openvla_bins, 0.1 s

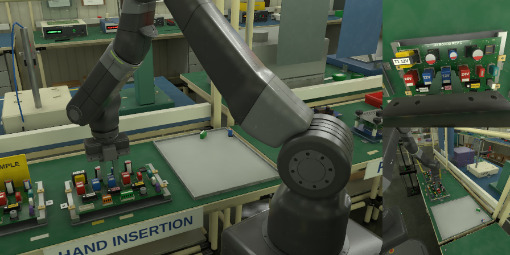R -220 138 991, 1 91 41, 92 -17 35, 19. Camera 588, -1 -91 -42

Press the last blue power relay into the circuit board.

128 128 128 128 128 128 66
